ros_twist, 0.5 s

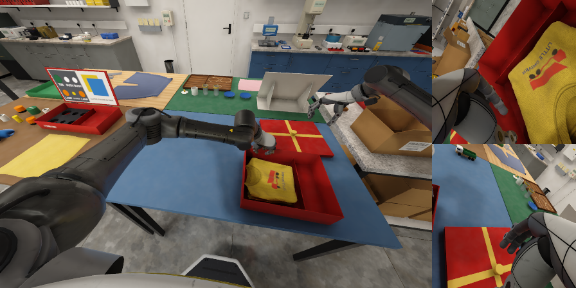R 748 -385 223, 0 0 -100, 62 79 0, 64, tips 12 11 134, 25 91 135, 6 91 135, -12 92 131. L 620 -142 95, 29 -1 -96, 4 100 0, 16, tips 15 -28 134, 17 -73 135, 6 -47 80, -11 -43 72. Base. Head 9 46. Camera 137 10 626, 69 10 -72, 15 -99 0

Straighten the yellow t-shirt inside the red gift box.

right_twist: {linear: {x: 0.000, y: 0.000, z: 0.000}, angular: {x: 0.00, y: 0.00, z: 0.00}}
right_gripper: {position: 0.064}
right_thumb: {thumb_x: 0.000, thumb_y: 0.000, thumb_z: 0.000}
right_index: {index_x: 0.000, index_y: 0.000, index_z: 0.000}
right_middle: {middle_x: 0.000, middle_y: 0.000, middle_z: 0.000}
right_ring: {ring_x: 0.000, ring_y: 0.000, ring_z: 0.000}
left_twist: {linear: {x: 0.001, y: 0.001, z: -0.079}, angular: {x: 0.00, y: 0.00, z: 0.00}}
left_gripper: {position: 0.016}
left_thumb: {thumb_x: 0.000, thumb_y: 0.000, thumb_z: 0.000}
left_index: {index_x: 0.000, index_y: 0.000, index_z: 0.000}
left_middle: {middle_x: 0.000, middle_y: 0.000, middle_z: 0.000}
left_ring: {ring_x: 0.000, ring_y: 0.000, ring_z: 0.000}
cmd_vel: {linear: {x: 0.000, y: 0.000}, angular: {z: 0.000}}
head: {pan: 0.00, tilt: 0.00}
